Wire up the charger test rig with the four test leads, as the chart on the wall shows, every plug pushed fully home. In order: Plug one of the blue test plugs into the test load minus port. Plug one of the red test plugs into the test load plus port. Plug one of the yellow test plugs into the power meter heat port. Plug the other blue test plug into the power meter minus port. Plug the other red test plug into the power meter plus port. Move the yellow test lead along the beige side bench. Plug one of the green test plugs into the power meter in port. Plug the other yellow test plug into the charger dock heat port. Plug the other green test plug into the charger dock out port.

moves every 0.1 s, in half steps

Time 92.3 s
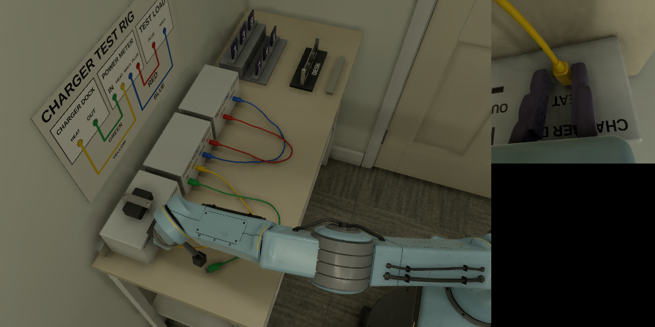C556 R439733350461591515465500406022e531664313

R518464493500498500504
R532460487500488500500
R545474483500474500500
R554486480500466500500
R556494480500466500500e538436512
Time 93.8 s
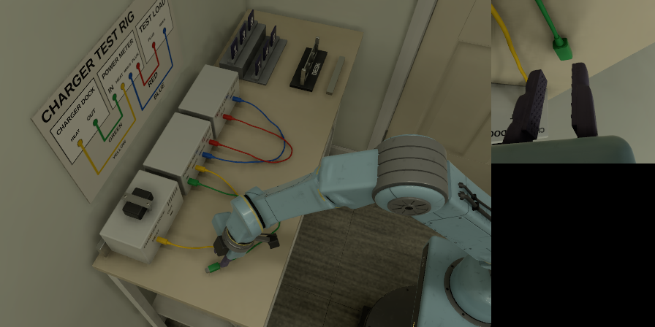C556 R477732337462591484541501409026e553629330

hold
R500500500
R497502500
R490516496
R483532495
R479536493
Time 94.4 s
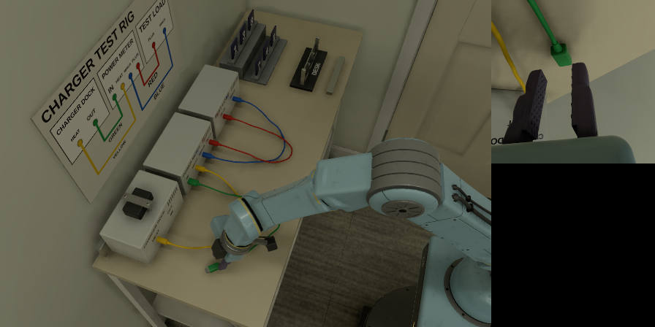C556 R475735336463591484541500409026e550632330

R482532496
R487524496
R492518500
hold
hold
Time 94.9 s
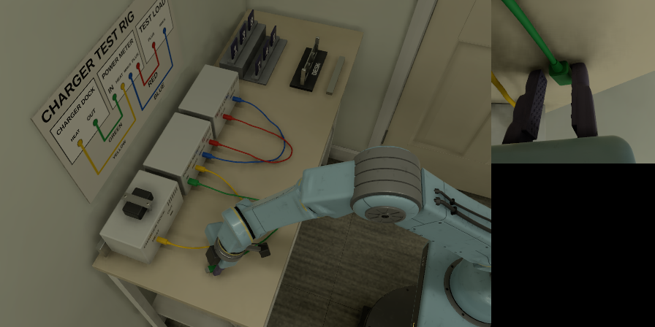C556 R472741336463591484541500409026e546637331

R500500500500500500474
hold
hold
hold
hold
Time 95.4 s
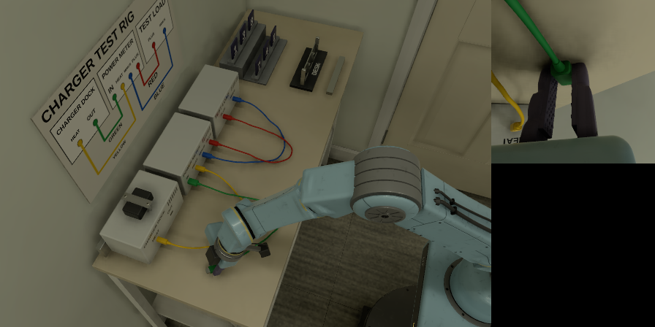C556 R472741336463591484541500409015e546637331

hold
hold
hold
R506486503
R510470507500502500500
R502456513500512500500
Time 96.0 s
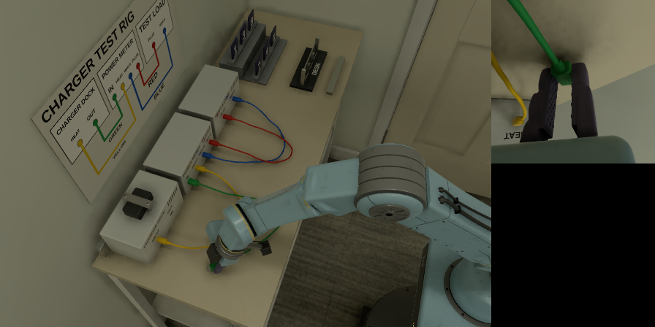C556 R473738336462591484540500408014e548634331

R489452520499524499500
R478456529499530499500
R472462537500532500500
R469474543501532499500
R468484547501532499500
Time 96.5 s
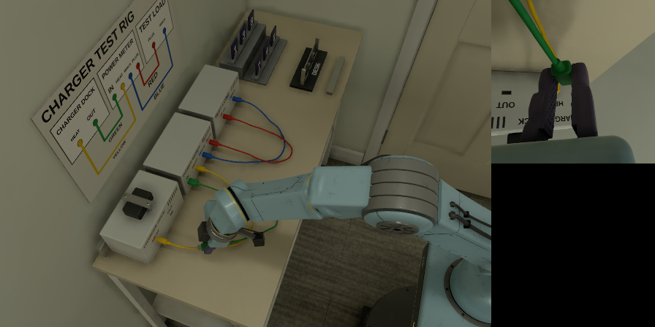C556 R468728344460591492517499401014e549633324

R467492551500532500500
R468498550500532500500e472534483
R468502550500534500500
R465506547501532501500
R465512547503532500500
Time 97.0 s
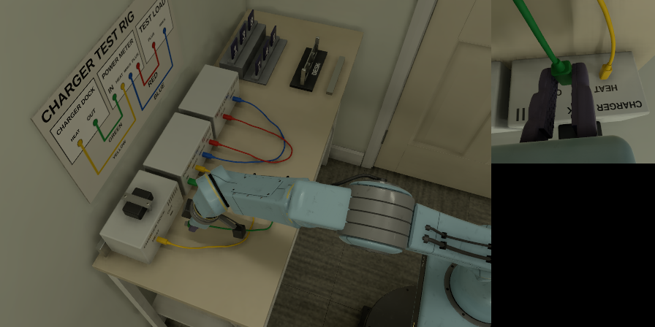C556 R458727359460592507483499402014e541643320

R465520541501532499500
R468528530500524500500
R475530523500512500500
R486518511500504500500
hold
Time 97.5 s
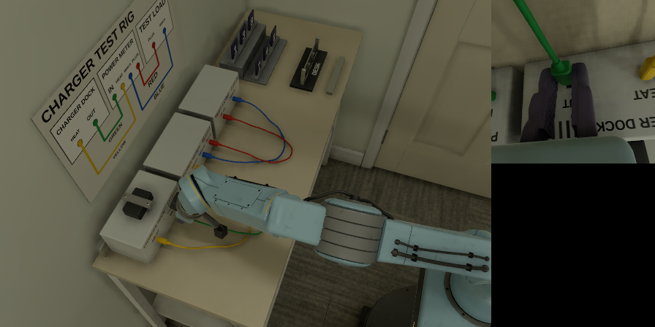C556 R450733366463592514465500406014e534656321

hold
hold
R496500501
R492500503500502500500
R490500504
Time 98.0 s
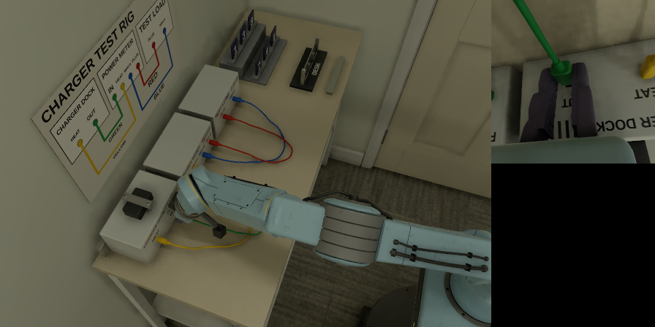C556 R449733366463592514465500406014e534656321

R490500504
R490500504
R490500504
R489500503500498503500
R487502504501498504500
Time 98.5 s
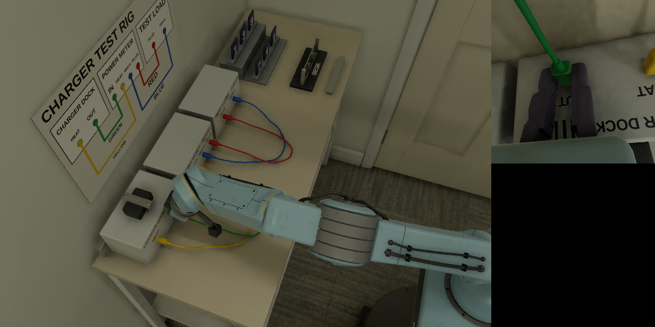C556 R447733367463592514465500406014e532659323

R486502506
R483502506
hold
hold
R496502501
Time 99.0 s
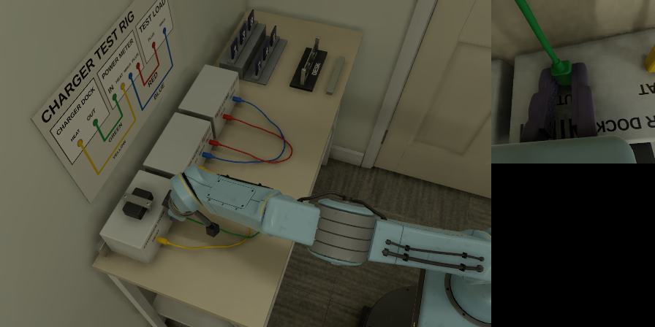C556 R446733368462591514465500406014e532660323

R501500499500500500500
hold
hold
R500500497500500500511
R499500496
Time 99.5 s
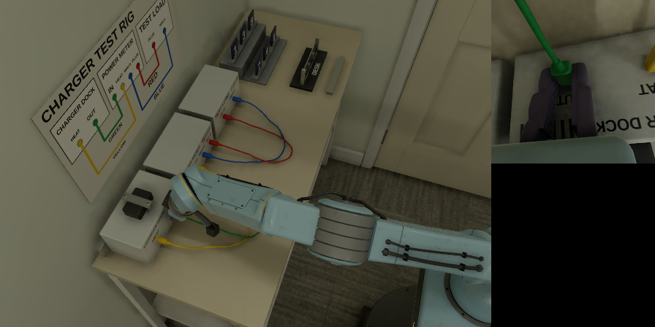C556 R446733368462591514464500407015e532660323

hold
R499500499
hold
hold
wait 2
R508482497
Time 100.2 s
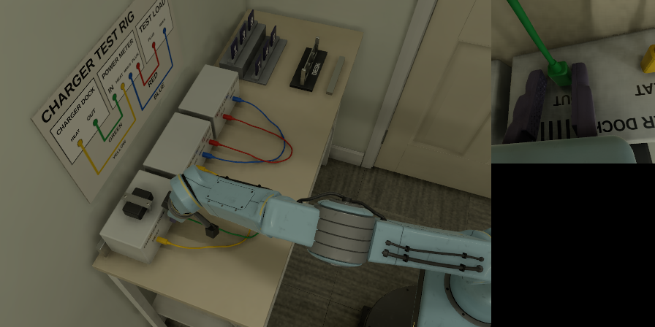C556 R446733367462592514465500406026e532660323

R517460494500500500540
R528442488500500500540
R537434485500500500540
R551428480500500500535e543430467
R563426475e553424463
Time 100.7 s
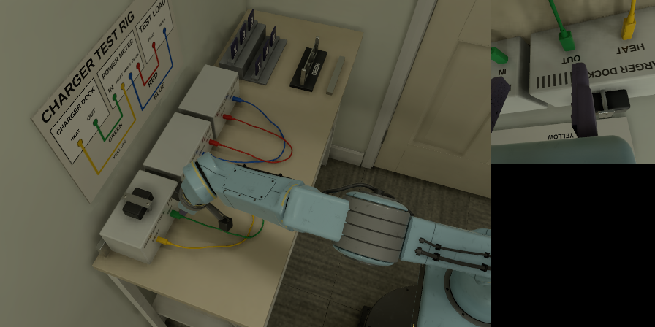C556 R456716363462591514464500407071e540645317

R569430472e560424464
R569434472
R570434471
R570434471
R559444477
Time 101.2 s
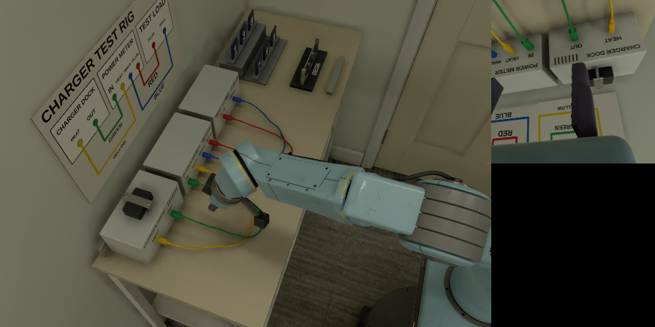C556 R476697356462591514465499406072e558625309

R548454480
R528474488
hold
R499502501500500500500
hold
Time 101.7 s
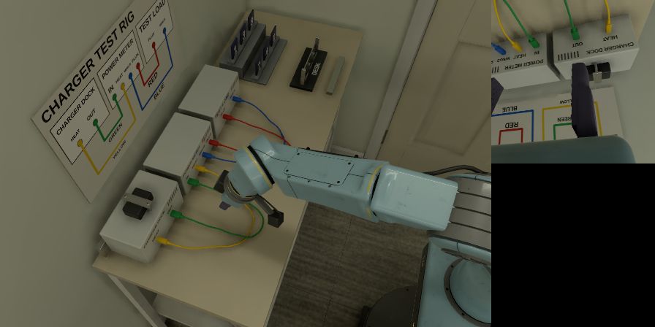C556 R481693354462591514464500407072e566619308

hold
hold
hold
hold
hold
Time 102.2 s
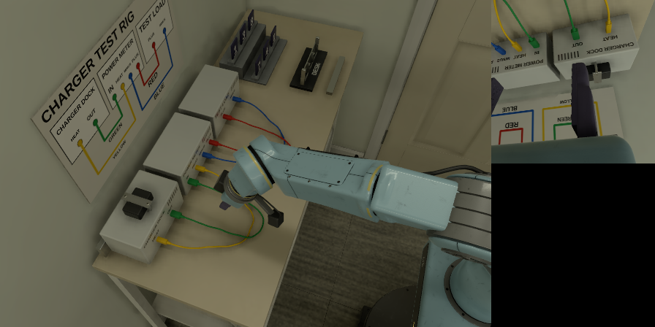C556 R481693354462591514465499407072e566619308

hold
hold
hold
hold
hold
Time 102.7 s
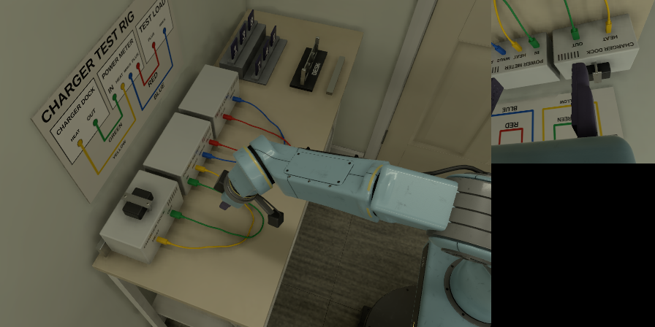C556 R481693354462591514465499406072e566619308

done
